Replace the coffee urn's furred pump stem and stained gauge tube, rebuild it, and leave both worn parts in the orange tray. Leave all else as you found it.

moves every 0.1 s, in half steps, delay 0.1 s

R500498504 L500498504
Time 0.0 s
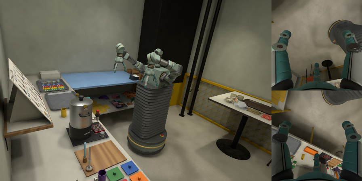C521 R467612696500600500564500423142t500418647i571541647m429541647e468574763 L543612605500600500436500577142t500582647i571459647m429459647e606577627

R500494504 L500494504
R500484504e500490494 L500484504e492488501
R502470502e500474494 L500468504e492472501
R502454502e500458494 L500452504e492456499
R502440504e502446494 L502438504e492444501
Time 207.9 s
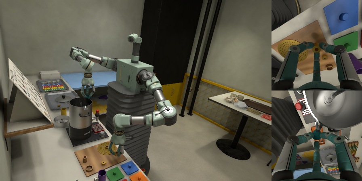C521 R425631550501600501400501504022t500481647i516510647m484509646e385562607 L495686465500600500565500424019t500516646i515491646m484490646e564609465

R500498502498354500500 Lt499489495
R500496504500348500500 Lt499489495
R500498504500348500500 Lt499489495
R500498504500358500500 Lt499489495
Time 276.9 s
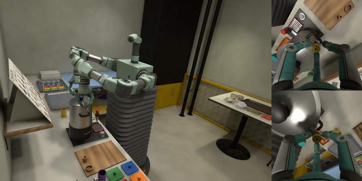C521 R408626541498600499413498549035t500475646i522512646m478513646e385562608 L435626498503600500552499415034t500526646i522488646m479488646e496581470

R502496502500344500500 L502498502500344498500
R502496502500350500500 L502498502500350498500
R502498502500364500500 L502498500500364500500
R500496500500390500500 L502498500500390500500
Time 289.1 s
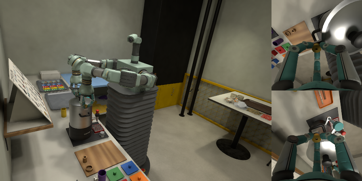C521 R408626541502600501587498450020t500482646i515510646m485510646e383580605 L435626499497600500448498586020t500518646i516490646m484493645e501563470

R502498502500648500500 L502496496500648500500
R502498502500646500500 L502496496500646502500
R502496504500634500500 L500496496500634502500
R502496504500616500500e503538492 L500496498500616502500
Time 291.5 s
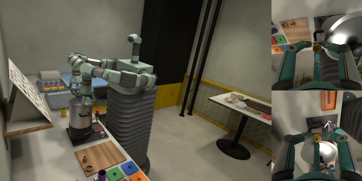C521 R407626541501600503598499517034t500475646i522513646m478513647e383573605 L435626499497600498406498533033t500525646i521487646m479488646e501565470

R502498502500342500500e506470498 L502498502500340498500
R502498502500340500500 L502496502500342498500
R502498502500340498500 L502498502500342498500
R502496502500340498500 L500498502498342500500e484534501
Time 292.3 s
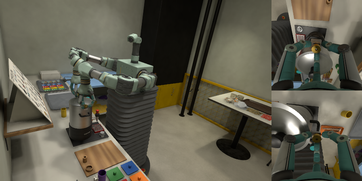C521 R407626541498600501464499593035t500475646i522513646m478513647e385563607 L435626499503600498487498401034t500525646i522487646m478487646e497574470

R502496502500340500500 L500498502500340500500
R502496502500342500500 L502498502500340500500
R502498502500350500500 L502498502500350500500
R502498502500362500500 L502498502500364500500
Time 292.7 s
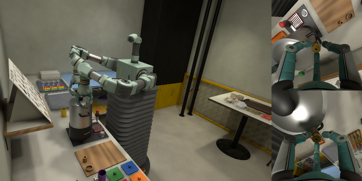C521 R407626541498600499405499531035t500475646i522513646m478513647e386560608 L435626499503600501568498427034t500525646i522487646m478487646e496580470

R502498502500394500500 L502496502500396500500
R502496502500436500500 L502498502500436500500
hold
hold
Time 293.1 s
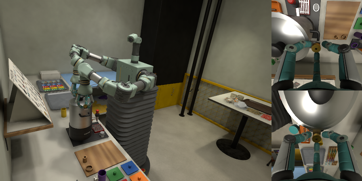C521 R407626541499600498401499485035t500475646i522513646m478513647e386558608 L435626499503600502594498465034t500525646i522487646m478487646e496584469

R502498502500498500500
hold
Rt500504500i497498500m504498500 Lt500497500i497502500m503502500
Rt500505500i492495500m504497500 Lt500493500i494503500m506503500
R500498502500502500500i496498500m504497500 L502496502t500497499i495503498m505503498
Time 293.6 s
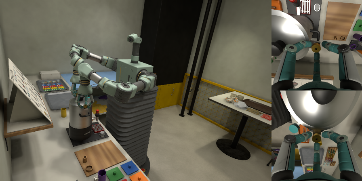C521 R407626541499600498401499484029t500478646i519511646m480511647e386558608 L435626499503600502594498466029t500522646i520489646m480489646e496584469

Rt500505500i496498500m504497500 L502496502500502500500t500499500i498501500m502501500
R500498502500504500500t500500501i499500500m504498500 L502496502500504500500t500497501i501500500m503502501
R502498502500508500500t500503499i496498499m503498499 L502496502500508500500t500497501m498499501
R502498502500518500500t500508496i490494495m509495495 L502496502500518500500t500496500
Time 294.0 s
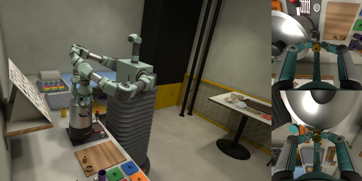C521 R407626541499600498401499486024t500479647i517510647m483509647e386558608 L435626499503600502593498464025t500519647i520489647m483490647e496583469

R502498502500542500500t500512494i485491492m514492492 L502498502500542500500t500498498i494503498m505503497
R502498502500572500500i486492492e496518496 L502498502500572500500t500494496i489506495m511506495
R502496502500604500500m512492493 L502498502500604500500t500494497
R502496502500626500500i485494492m512491493 L502496502500626500500t500493497i490507495m511505495e496470504
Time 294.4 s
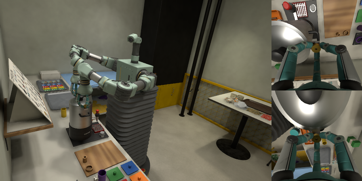C521 R407626541499600499402499519021t500481646i516508646m485510646e385560608 L435626499503600501577498436022t500517645i517490646m483491646e496581470

R502496502500640502500t500511495 L502496502500640500500t500492496i489508494m513506494
R502496502500646502500i484494492m513491492 L502496502500646500500t500491496i488508494m514507494
R502496502500648502500t500512494i483493491m514490491 L502496502500648500500
R502496502500648500500t500513494i482493491m515490491 L504496502500648500500
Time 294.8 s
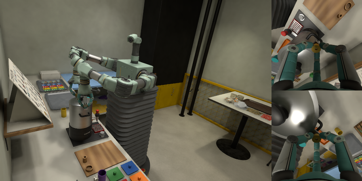C521 R407626541498600500444498583020t500481646i515508646m484509646e385563607 L435626499503600498508498400021t500517645i517490646m483491646e496575470

R502496502500648500500t500514493i481492490m517489490 L504496502500646500500t500490496i487509493m516508492
R502496502500648500500t500515493i481491489m518489489 L504496502500646500500t500488495i486511492m519509490
R502496500500648502500 L504496502500648500500t500487493i484512490m521510488
R502496500500648502500 L504496500500648500500m521509488
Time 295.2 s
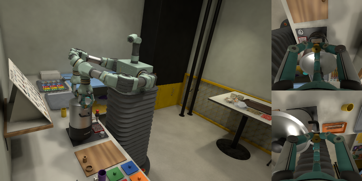C521 R407626541499600502523498597020t500482646i515508646m484509646e384567606 L435626499501600496433498426020t500517646i516491645m483492646e498570470

R502496500500648502500t500514493i481492489m518488489 L504496500500648500500t500486493i485511491
R502496500500648500500e494538496 L504496500500648500500
R502496500500648500500 L504496500500648500500
R502496500500648500500 L504496500500648500500
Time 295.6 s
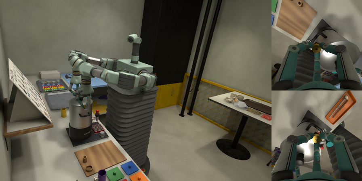C521 R407626541501600502587498549020t500482646i515508646m484509646e383572605 L435626499499600497400499499020t500517646i516491645m483492646e499566470

R502496500500648500500 L504496498500648500500e508494497
R502496500500648500500 L504496498500648500500
R502498500500648500500 L504496498500646500500
R502498500500648502500 L504496498500646500500
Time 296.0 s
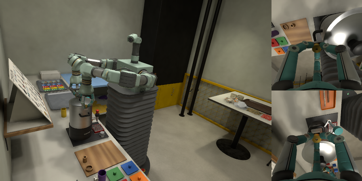C521 R407626541502600501595498469020t500482646i515509646m484509646e383578605 L435627499497600499432499573020t500517646i516492645m484492646e501564470

R502496500500648502500 L504496498500646502500
R502498500500648500500e500546494 L504496496500648500500
R500498500500648500500 L502496496500648500500
R500498500500644500500 L502496498500646500500
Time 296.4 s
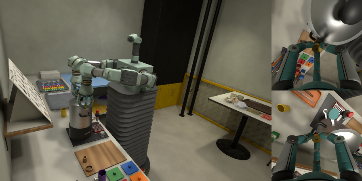C521 R408626541503600499542498409020t500482646i515508646m485509646e382584605 L435627499497600502507498600020t500518646i517493646m484492645e502561470

R500498500500634500500 L502498498500634500500m518509490
R502496500500616500500i479492489m517487489 L502496498500616500500
R500496502500578500500 L502496498500578500500
R500496502500542500500 L502496498500542500500
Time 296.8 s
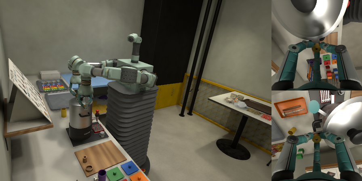C521 R408626541502600498477499403020t500482646i515508646m485509646e383589604 L435627499499600503567498574020t500518646i518493646m485492645e501559471

hold
hold
Li482508491m517511490
hold
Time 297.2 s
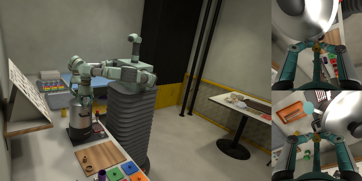C521 R408626541502600498470498405020t500482646i516508646m484509646e383590604 L435627499500600504573498569020t500518646i518493646m485492646e501559471

Rt500507497i489496495m509493495 Lt500492497i491504496m509506496
R500498502500496500500t500501500i499500500m501500500 L502496500500496500500t500499500i500501500m501500500
R500498502500478500500t500499500i501501500m499501500 L502496500500478500500t500501500i501499500m499499500
R500498502500446500500t500498500i502501500m498501500 L502498500500446500500t500503500i502499500m498498500
R502498500500410502500t500497499i503502499m497501499 L502498500500410500500t500503499i502498499m497498499
R502498500500380502500t500497500m497502500 L502498502498380500500t500503499i502498499
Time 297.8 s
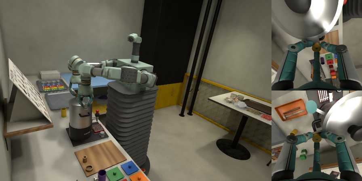C521 R407626541502600498492498400026t500479646i518510646m482510646e383588605 L435626499499600504555498584026t500521646i521492646m483490646e501559471

R502496502500362500500t500498500 L502498502498362500500i501499500
R502496502500352500500t500498500i502502500m497501500 L502498504498354500500t500501500
R502496502500350500500i502501501m498501501e502466498 L502498502500350500500
R502498502500348500500i502501501 L502498502500348500500m499500500
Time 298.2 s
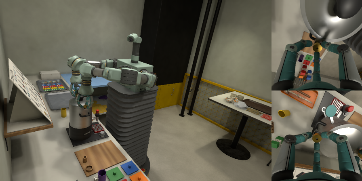C521 R407626541502600500565499424032t500476646i521512646m479512646e382581605 L435627499497600501480499598030t500523646i522490646m481489645e502561470

R502498502500350500500t500499501 L502498502500348500500t500501500i500498500m498499501
R502498502500348500500i501501500m499500500 L500496502500348500500
R502496502500348500500 L502498504500348500500t500501500m498499501
R504496502500348500500 L500498504498348500500t500501501
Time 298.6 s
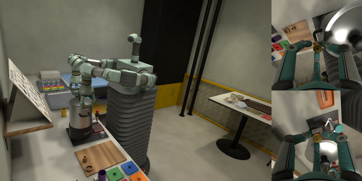C521 R407626541501600502600499498034t500475647i522513646m478512647e383575605 L435626499497600499413498550032t500524646i522489646m479488646e501564470

R504498502500350500500 L502498504498348500500i500499501
R504498502500350500500 L502496502498350500500m499499500e484530501
R502498502500350500500 L502498502500350500500
R502496502500348500500 L500498502500348500500
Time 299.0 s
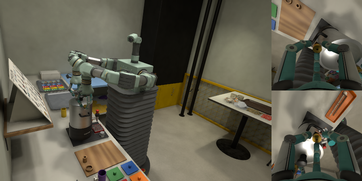C521 R407627541499600503568499573035t500475647i522513646m478512647e384569605 L435626499499600497405498469034t500525647i522488647m478488646e499568470

R502496502500348500500 L500498502500348500500
R502496502500348500500 L500496502498348500500
R500498504500348500500 L502498502498348500500
R500498502500348500500 L502498502500348500500
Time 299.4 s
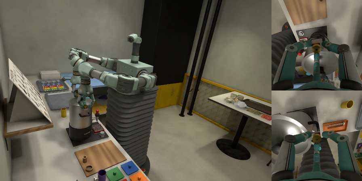C521 R407626541498600501490498599035t500475647i522513646m478512647e385564606 L435626499502600497461498408034t500525647i522488647m478487646e497572470

R502498502500348500500 L502498502500348500500
R502498502500350500500 L502498502500350500500
R502498502500350498500 L502498502500350500500
R500496502500350500500 L502498502500350500500
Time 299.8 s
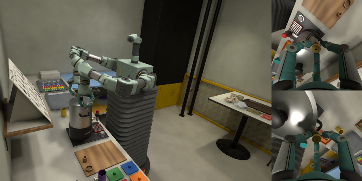C521 R407627541497600499419498559035t500475647i522513646m478512647e385561607 L435626499503600500542498409034t500525647i522488647m478487646e496577470

R502496502500356500500 L502498502500356500500
R502496502500368500500 L502498500500368500500
R502498502500400500500 L502496500500400500500
R502498502500438500500 L502498502500440500500
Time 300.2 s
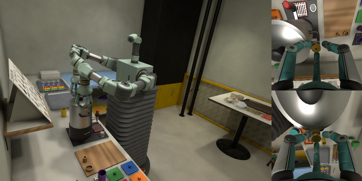C521 R407626541499600498401498488035t500475647i522513646m478512647e386558608 L435626499503600502593498462034t500525647i522488647m478487646e496583469

L502498502500472500500
hold
hold
hold
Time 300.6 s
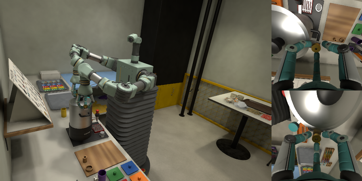C521 R407626541499600498403499476035t500475647i522513646m478512647e386558608 L435627499502600503596498474034t500525647i522488647m478487646e496584469

R502498502500502500500t500505500i497498500m504498500 L502496502500502500500t500495500i495502500m503502501
Rt500506500i491495500m505498500 Li495503500m508505501
R500498502500504500500t500506500i492495500 Lt500494500i495503500m504502500
R500496502500504500500t500506500i496498500m505498500 L502496502500504500500t500494500i494503500m506503500
R502496502500508500500t500501500i500500499m504497500 L502498502500508500500t500497499i495503498m503502498
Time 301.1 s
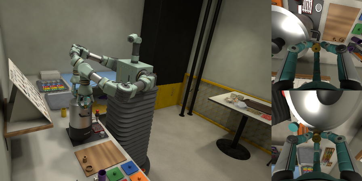C521 R407626541499600498403499477024t500480647i517509647m482510647e386558608 L435626499502600503596498473024t500519647i518490648m483490647e496584469

R502498502500516500500t500507497i492495496m507496497 L502498502500518500500t500494496i490506494m509505495
R500498502500542500500t500511494i485491492m512492493 L502498502500542500500t500490495i485509491m514508492
R502498502500572500500t500513494i484491492m513492492e496518494 L502496502500572500500t500490495
R502496502500604500500 L502496502500604500500m513506493
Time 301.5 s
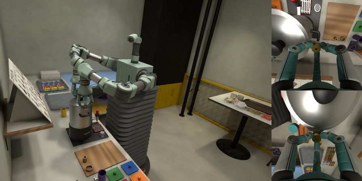C521 R407626541499600498400499490021t500481647i516508646m485510646e386559608 L435627499503600502592498460020t500518646i516490646m484492646e496582469

R502496502500626500500i486493493 L502496502500626500500i487510493m514505493e496470504
R502496502500640500500t500512494m511492493 L502496502500640500500i486511491m515505492
R502498502500646502500 L502496502500646500500i487511492m514505493
R502496502500648502500 L504496502500648500500
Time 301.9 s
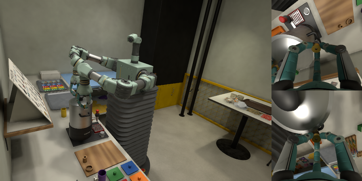C521 R407627541498600499417499556020t500481647i515509646m485510646e385562607 L435627499504600500545498411020t500517646i516490646m484492646e496577470

R502496502500648502500t500513494i486491492m512491493 L504496502500648502500t500490495i486512491m517506492
R502496500500648500500t500514493i484490491m515490491 L504496502500648502500t500488494i484513490m519506490
R502496500500648500500t500512494i487492493m512492493 L504496502500648500500t500487493i482514488m521507488
R502496500500648500500 L506496500500648500500m521507489
